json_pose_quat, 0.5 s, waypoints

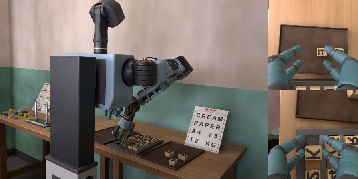R 276 51 57, 10 41 -91, 99 0 11, 36, tips 19 -26 131, 19 26 131, -19 26 131, -19 -26 131. L 387 225 137, 1 38 -93, 100 -1 0, 46, tips 19 31 131, 19 -31 131, -19 -32 131, -19 32 131. Base. Camera -718 -772 484, 79 60 -12, 60 -80 4
{"right": {"position": [0.276, 0.051, 0.057], "rotation": [0.109, -0.683, -0.698, -0.186], "gripper": 0.036, "thumb": [0.019, -0.026, 0.131], "index": [0.019, 0.026, 0.131], "middle": [-0.019, 0.026, 0.131], "ring": [-0.019, -0.026, 0.131]}, "left": {"position": [0.387, 0.225, 0.137], "rotation": [0.134, -0.697, -0.691, -0.137], "gripper": 0.046, "thumb": [0.019, 0.031, 0.131], "index": [0.019, -0.031, 0.131], "middle": [-0.019, -0.032, 0.131], "ring": [-0.019, 0.032, 0.131]}, "base": [0.000, 0.000, 0.000]}

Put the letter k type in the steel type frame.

{"right": {"position": [0.274, 0.048, 0.043], "rotation": [0.120, -0.686, -0.695, -0.177], "index": [0.019, 0.027, 0.131], "middle": [-0.019, 0.020, 0.130], "ring": [-0.019, -0.021, 0.131]}, "left": {"gripper": 0.047, "thumb": [0.019, 0.032, 0.131], "index": [0.019, -0.032, 0.131], "middle": [-0.019, -0.032, 0.132], "ring": [-0.019, 0.031, 0.131]}}
